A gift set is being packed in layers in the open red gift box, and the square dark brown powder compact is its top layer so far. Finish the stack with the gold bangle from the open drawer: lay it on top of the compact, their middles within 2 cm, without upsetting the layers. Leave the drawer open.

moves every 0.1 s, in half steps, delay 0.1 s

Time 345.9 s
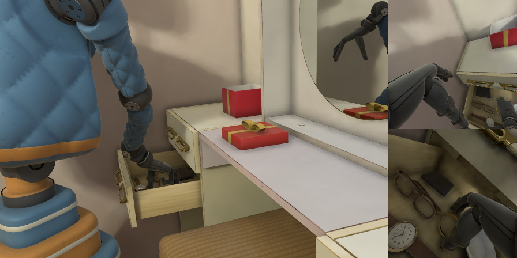C515 R462636554500600503590499544074t516501624i528592625m506591624r487540567e458535487 L440534572508600496449501414096t517513622i529394623m506393625r482393621e372544545

Rt501502500i500498500m500497501
Rt501508500i499493500m500491501
Rt501512500i499489500m500488501
Rt501513500i499489499m500488500
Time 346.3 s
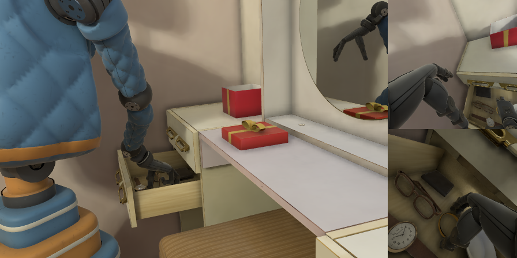C515 R462636554500600503590499544073t516501623i527590625m506591624r487540567e458535487 L441534572508600496449501414096t517513622i529394623m506393625r482393621e372544545

Rt501513500i500496500m500488500
Rt501501500m500495500
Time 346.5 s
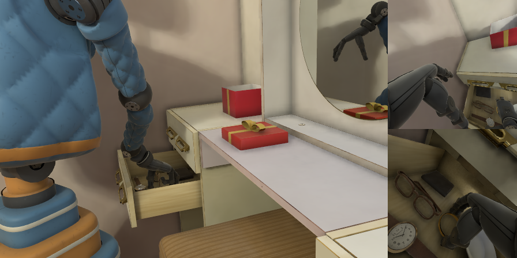C515 R462635554500600503590499544062t516505623i527582625m506586625r487540567e458535487 L440534572508600496449501414096t517513622i529394623m506393625r482393621e372544545

Rt501502500i500498500m500499500
Rt501506500i500496500m500498500r500500498
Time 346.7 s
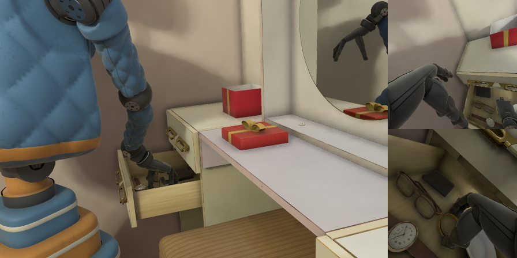C515 R462635554500600503590499544061t516506623i527582625m506583624r487540567e458535487 L441534572508600496449501414096t517513622i529394623m506393625r482393621e372544545

Rm500499500r500500497
R499502492m500498501
Rr500500497
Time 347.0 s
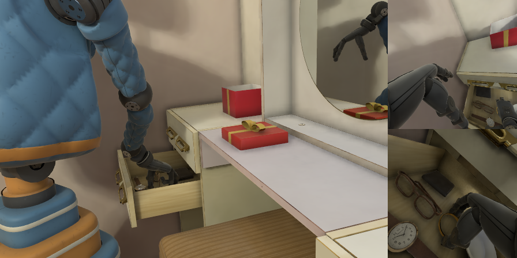C515 R462635554500600503590499544060t516506623i527582625m506583624r487540565e458535487 L441534572508600496449501414096t517513622i529394623m506393625r482393621e372544545

R499500492
R499500492
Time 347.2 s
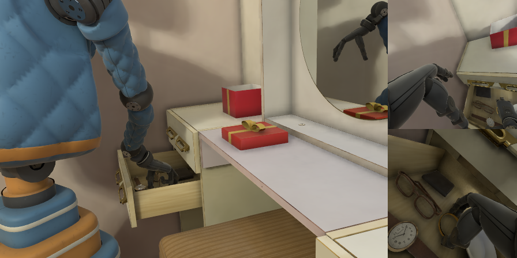C515 R462635554500600503590499544060t516506623i527582625m506583624r487540564e459535487 L441534572508600496449501414096t517513622i529394623m506393625r482393621e372544545

R501500494m500497500r500501498
hold
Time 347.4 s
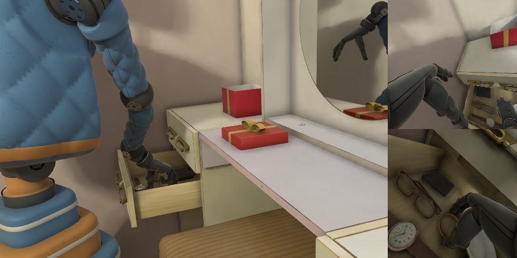C515 R462635554500600503590499544060t516507623i527582625m506583625r487541562e459535487 L441534572508600496449501414096t517513622i529394623m506393625r482393621e372544545

hold
R493494495
R486486496
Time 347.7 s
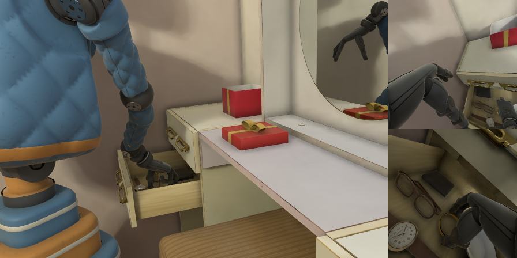C515 R462635554500600503590499544060t516507623i527582625m506583625r487541561e459535487 L441534572508600496449501414096t517513622i529394623m506393625r482393621e372544545

R488474496
R491464495
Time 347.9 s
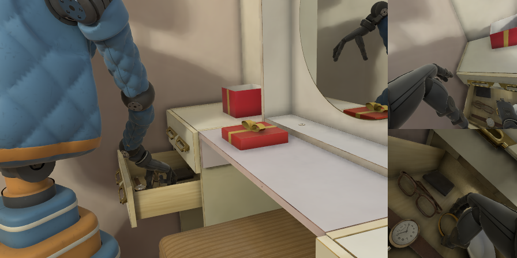C515 R460634554500600503590499544059t516507623i527582625m506583625r487541561e461535486 L441534572508600496449501414096t517513622i529394623m506393625r482393621e372544545

R489452492
R487440490
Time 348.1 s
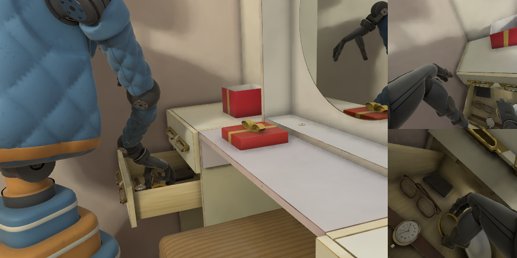C515 R459631553500600503590499544059t516507623i527582625m506583625r487541561e465534486 L441534572508600496449501414096t517513622i529394623m506393625r482393621e372544545

R487428492500500502500
R487418494
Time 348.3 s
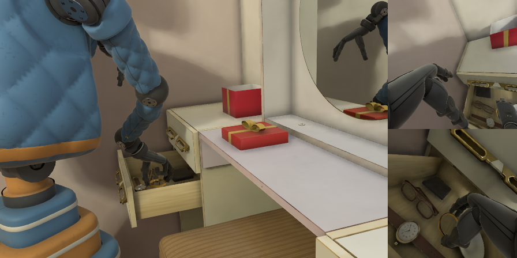C515 R458625552500600503590499544059t516507623i527582625m506583625r487541561e472532486 L441534572508600496449501414096t517513622i529394623m506393625r482393621e372544545

R491408489500494502500e562446519
R499400482498486500500e572434518
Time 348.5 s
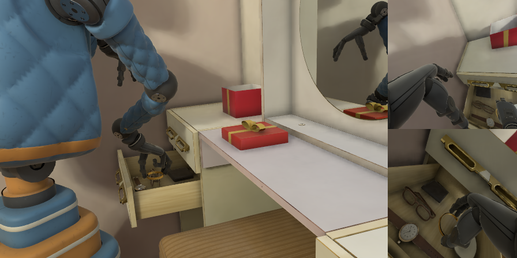C515 R456616552499600503590500544059t516507623i527582625m506583625r487541561e478529486 L441534572508600496449501414096t517513622i529394623m506393625r482393621e372544545

R506396475498480500500
R508396471498476500500
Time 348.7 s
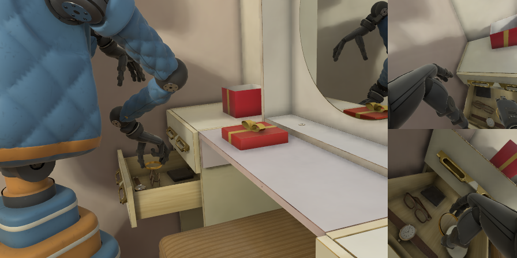C515 R456605550499600503588500548059t516507623i527582625m506583625r487541561e486522488 L441534572508600496449501414096t517513622i529394623m506393625r482393621e372543545

R514396472498476500500
R518398474498476500500
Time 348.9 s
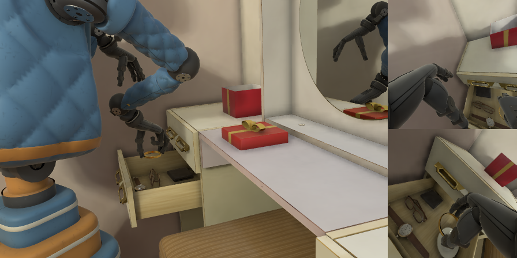C515 R457593547499600503583500556059t516507623i527582625m506583625r487541561e494515487 L441534572508600496449501414096t517513622i529394623m506393625r482393621e372544545

R531400482498476500500
R544404492498478500500
